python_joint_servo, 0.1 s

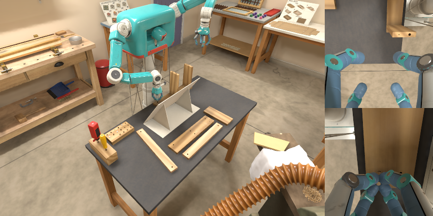R joints 27 42 -63 111 -137 80 -68, 302 -197 51, 0 6 -100, 70 -71 -4, 2, tips 0 -9 122, 8 0 122, 0 7 122, -7 0 123. L joints 115 55 -100 108 -62 73 -69, 412 154 425, -1 -1 -100, -72 -70 2, 56, tips 0 35 123, 34 0 123, 0 -34 123, -34 0 123. Torso joints 594. Base. Camera 1195 -1084 1033, -52 55 -65, 72 69 1
right.servo_j([0.463, 0.740, -1.106, 1.932, -2.386, 1.395, -1.184])
right.gripper.move(0.002)
right.move_thumb(0.000, -0.009, 0.122)
right.move_index(0.008, 0.000, 0.122)
right.move_middle(0.000, 0.007, 0.122)
right.move_ring(-0.007, 0.000, 0.123)
left.servo_j([2.003, 0.957, -1.749, 1.879, -1.091, 1.277, -1.202])
left.gripper.move(0.056)
left.move_thumb(0.000, 0.035, 0.123)
left.move_index(0.034, 0.000, 0.123)
left.move_middle(0.000, -0.034, 0.123)
left.move_ring(-0.034, 0.000, 0.123)
torso.move(0.594)
base.move(0.000, 0.000, 0.000)

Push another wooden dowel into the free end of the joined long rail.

right.servo_j([0.450, 0.735, -1.090, 1.922, -2.382, 1.396, -1.203])
right.gripper.move(0.000)
right.move_thumb(0.000, 0.003, 0.115)
right.move_index(-0.010, -0.002, 0.111)
right.move_middle(0.000, -0.010, 0.111)
right.move_ring(0.011, -0.002, 0.111)
left.gripper.move(0.055)
